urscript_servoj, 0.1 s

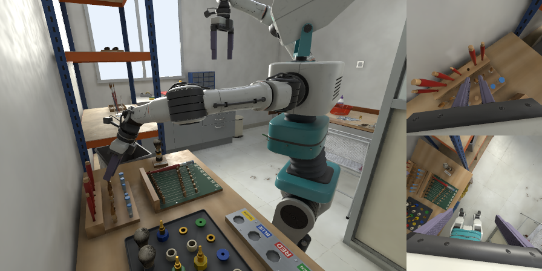R joints 146 -4 -123 44 152 -111 42, 440 -27 1338, 0 0 -100, 0 -100 0, 128. L joints 93 70 -108 83 65 -59 61, 557 567 919, 37 33 -87, 62 -79 -3, 25. Torso joints 399. Base. Camera -148 869 1316, 59 -73 -34, -78 -62 -2
servoj([2.5545, -0.0633, -2.1499, 0.7705, 2.6584, -1.9319, 0.7353]) # right
rq_move(0) # right
servoj([1.6175, 1.2188, -1.8861, 1.4467, 1.1389, -1.0377, 1.0699]) # left
rq_move(206) # left
set_torso([0.399])
set_base([0.000, 0.000, 0.0000])

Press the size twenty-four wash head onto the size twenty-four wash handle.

servoj([2.5556, -0.0619, -2.1498, 0.7748, 2.6587, -1.9298, 0.7366]) # right
servoj([1.6165, 1.2045, -1.9165, 1.4156, 1.1490, -0.9949, 1.1139]) # left
set_base([0.000, 0.000, -0.0005])
